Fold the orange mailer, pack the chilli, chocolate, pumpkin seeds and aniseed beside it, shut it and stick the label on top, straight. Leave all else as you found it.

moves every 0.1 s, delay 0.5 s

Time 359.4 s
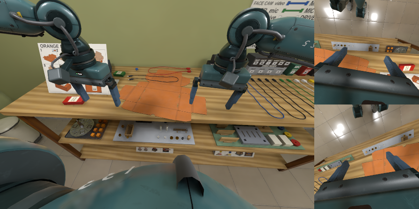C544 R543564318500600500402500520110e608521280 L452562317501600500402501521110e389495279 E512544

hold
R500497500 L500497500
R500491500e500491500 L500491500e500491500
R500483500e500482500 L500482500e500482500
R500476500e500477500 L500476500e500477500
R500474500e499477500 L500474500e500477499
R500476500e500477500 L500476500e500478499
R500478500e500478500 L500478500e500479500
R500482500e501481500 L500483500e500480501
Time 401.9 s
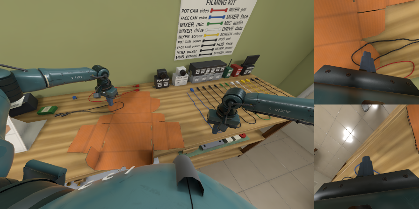C544 R569616322505600498405505531000e617540272 L428616369495600501405495532000e393540307 E512544

B486492551
B490494538
B494497522
hold
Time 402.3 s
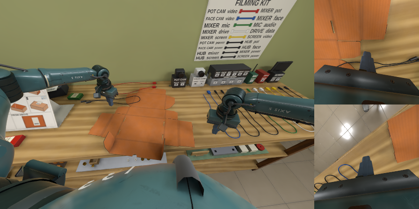C544 R569616322505600498405505531000e618541272 L428616370495600501405495531000e394540307 E512544

hold
hold
hold
hold
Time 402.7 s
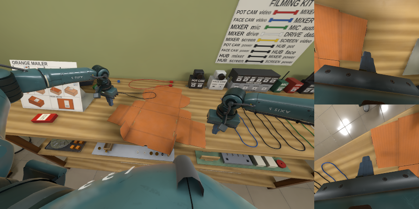C544 R569616323505600498405505531000e618541273 L428616370495600501405495531000e394540308 E512544

R499519501 L502519499
R498536502 L504536498
R498533501 L503533499
R499517501 L501517500
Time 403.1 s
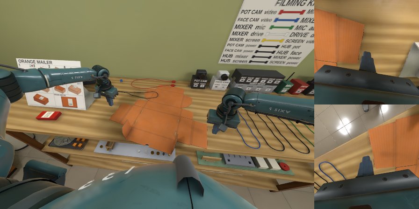C544 R569616322505600498405505531000e618541272 L428616370495600501405495531000e393540307 E512544

R500506500 L500506499501500500500
hold
hold
R498501500 L502501499
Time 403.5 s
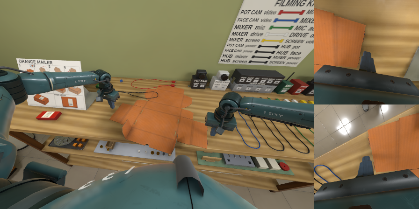C544 R569623323505600498405505531000e616544274 L429624369495600501405495531000e395543309 E512544

R495500501 L504500499
R494500501 L506500498
R495500501 L505500499
R497498501 L503498499
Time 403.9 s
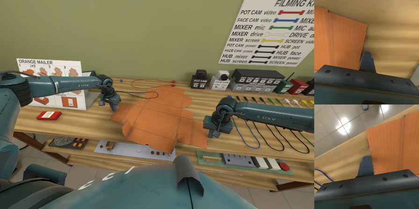C544 R568627323505600498405505531000e616546275 L429628370495600502405495531000e396545309 E512544

R499495501 L501496500
R502495500 L504496498
R507498500500499500500 L507498496500499500500
R514500499500498500500 L513499493
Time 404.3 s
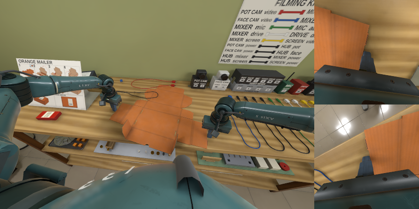C544 R567627323505600498405505532000e615546275 L431628369495600502405495531000e396544309 E512544

R520500499500498500500 L519499490500498500500
R527500498500498500500 L525500487500497499500
R531500498500497501500 L529500484500497499500
R534500498501497501500 L532500483500497500500
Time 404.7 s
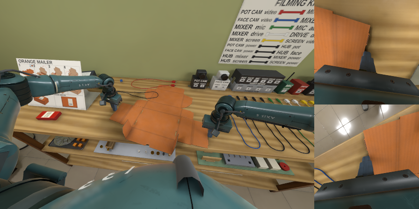C544 R568626323505600498405506531000e615546275 L432627368495600502405494531000e396544309 E512544

R535500498501497500500 L533500483500497500500e511498508
R535500498500497500500 L532500482500497499500e511496508
R532499498500497500500 L530500483500497499500
R528499498500497500500 L527500486
